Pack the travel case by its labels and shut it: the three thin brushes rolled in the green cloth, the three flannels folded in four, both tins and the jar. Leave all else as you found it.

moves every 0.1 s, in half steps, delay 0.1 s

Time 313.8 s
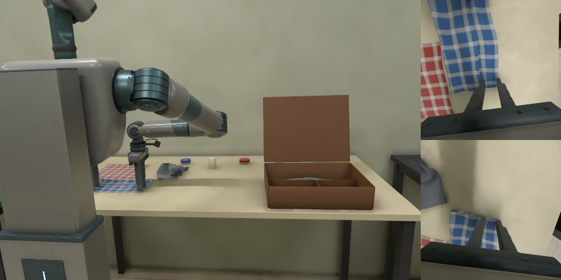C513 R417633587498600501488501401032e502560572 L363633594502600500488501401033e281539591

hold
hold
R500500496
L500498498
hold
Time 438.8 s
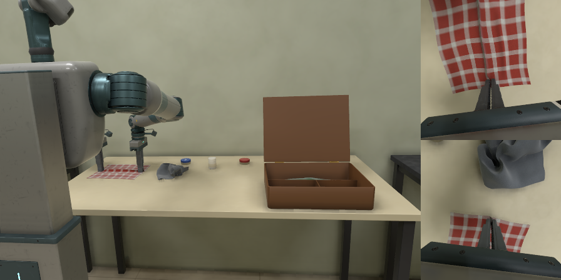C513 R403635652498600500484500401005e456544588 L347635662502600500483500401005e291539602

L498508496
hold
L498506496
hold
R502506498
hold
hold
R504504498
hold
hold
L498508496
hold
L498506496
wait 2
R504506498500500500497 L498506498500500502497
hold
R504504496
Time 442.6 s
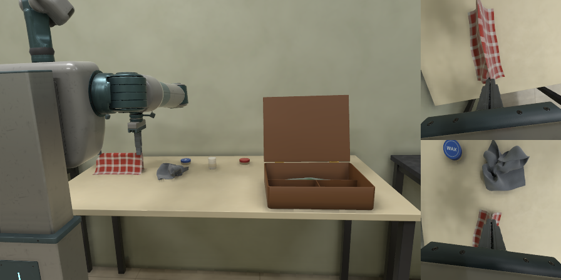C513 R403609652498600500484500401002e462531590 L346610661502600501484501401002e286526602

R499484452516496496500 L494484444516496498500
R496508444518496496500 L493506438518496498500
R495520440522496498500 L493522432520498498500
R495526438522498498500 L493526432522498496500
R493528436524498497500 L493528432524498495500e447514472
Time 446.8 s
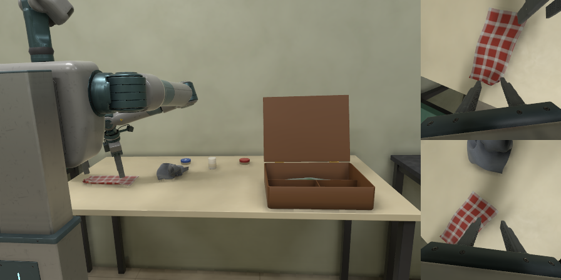C513 R391619602503597525541522412056e471530587 L346619620502598518535516408057e263535590

R484486502487460491500 L521486528484462498500
R480490504487460493504e477472509 L523490526486460498504
R477496507489460493500e473480509 L528496521488460499500
R471502511491460495504 L534502516490458499504e547506523
R467508512493462495500 L540506514492458499500
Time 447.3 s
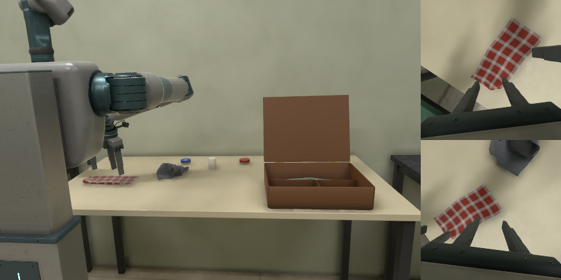C513 R387617604503599517567511426070e466524589 L351617626500600507560506421070e270535594

R467508514496462496504 L540508514494458499504
R465508512496462496500 L540510514494458499500
R467508514496462496504 L540510514494456501504
R465510512494462497500 L542508514494456501500
R467510514494462497504 L540508514494456501504
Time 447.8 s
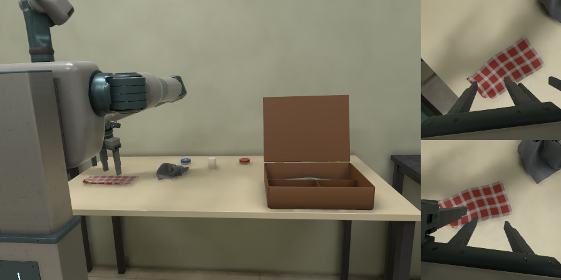C513 R380619607502599513585505447078e459524591 L358620629499600501582501443078e280538599

R457508509495460494500 L551506510492458503500
R463508510497460488503 L544506511493458511503
R471506511497464492500 L533508510495462507500
R475506511495470494500 L529506509494466505500
R479506508498474496500 L525504507496470502500
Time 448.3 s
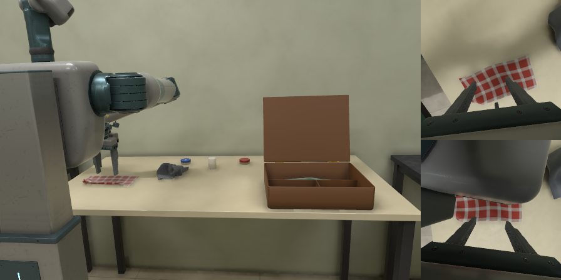C513 R373621610501600510596502472085e452525592 L367622632499600496595499470085e290541601

R483504506498478498503 L523502508496474502504
R487502506498482500500 L519502506498478502500
R488502503498486500500 L517502504498484502500
hold
R496500498500496500500
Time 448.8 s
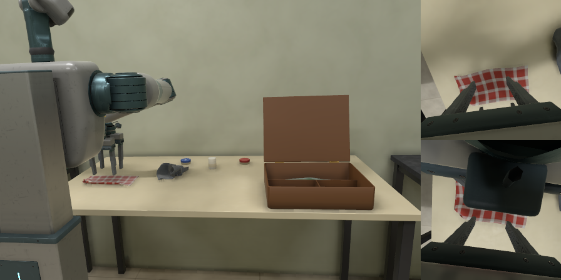C513 R369623612501600507599500486088e447526592 L371623634499600493599500486089e296542603

R500498498 L502498498500498500500
hold
hold
R502516498 L502516498
R502532498 L502534498
R502544498 L502546498
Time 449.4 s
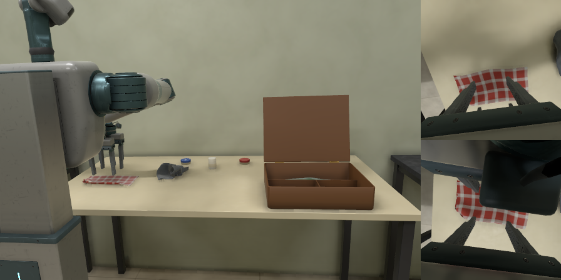C513 R369623612501600508599500487088e447526592 L371623634499600493599500487089e297543603

R502544500 L500544500500500498500
R502538500502500500500 L502536500
R502530498 L500530498
R500518496 L500518496
R502508498
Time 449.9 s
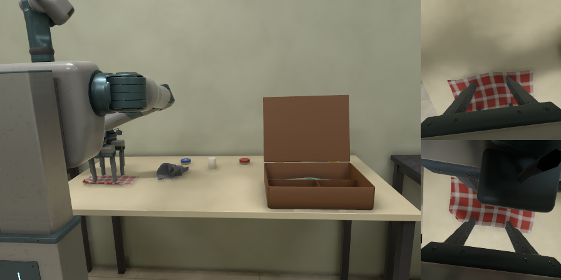C513 R369632612501600508599500487088e445532592 L371632634499600492599500487089e298548602

hold
L502500498
hold
L502498498
hold
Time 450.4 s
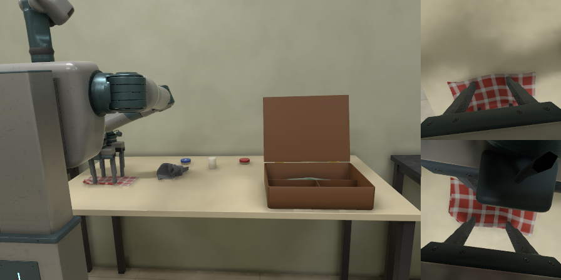C513 R369633612501600508599500487088e445533592 L371633634500600492599500487089e298548601

L502498498
R500502498 L502502498
L502506498
R502504498 L500508498
R502504500 L500510498
L500512496
L500510496
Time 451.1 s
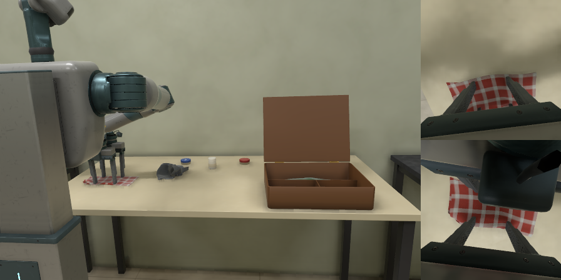C513 R369634612501600508599500487088e445533592 L372634634499600493599500487089e298549601

R500502498 L500508496500500500497
R500502498500500500493 L500508498500500500493
hold
R502504500 L500506496
hold
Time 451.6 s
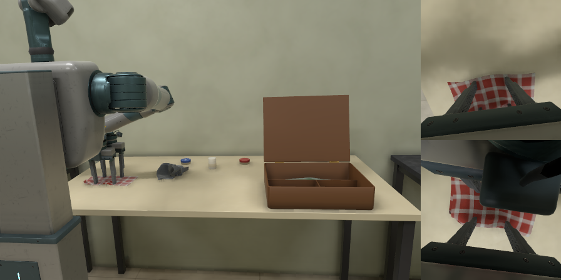C513 R369634612501600508599500487081e445534592 L372634634499600493599500487082e298549601

R502502498500500500494 L500506496498500500493
hold
R502504498
hold
R502504498500500500494 L500506496500500500495
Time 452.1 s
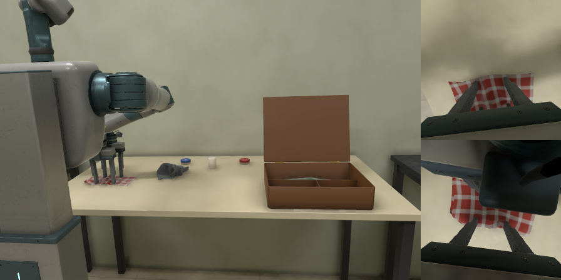C513 R369634612501600508599500487075e445534592 L372634634499600493599500487075e298549601

hold
hold
hold
R502504498500500500495 L500506496498500500493
hold
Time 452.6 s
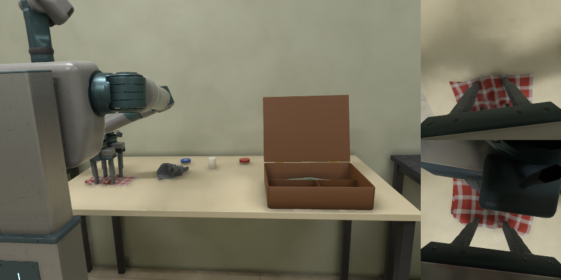C513 R369634612501600508599500487065e445534592 L372634634499600493599500487064e298549601

hold
hold
R502504498500500500494 L500506496500500500495
hold
hold
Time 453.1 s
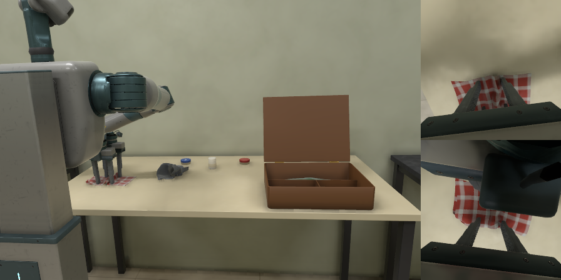C513 R369634612501600508599500487059e445534592 L372634634499600493599500487059e298549601

hold
R502504498500500500494 L500506496500500500494
hold
hold
hold
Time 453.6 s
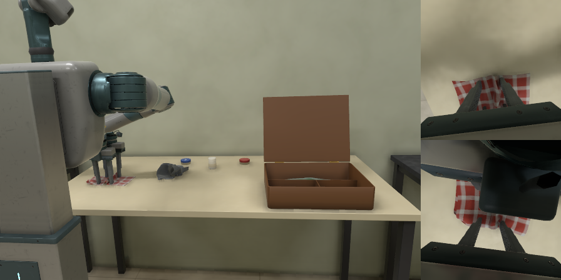C513 R369634612501600508599500487053e445534592 L372634634499600493599500487053e298549601

R502504498500500500495 L500508496498500500495
hold
L500506496
hold
R502504500502500500494 L500506496500500500493
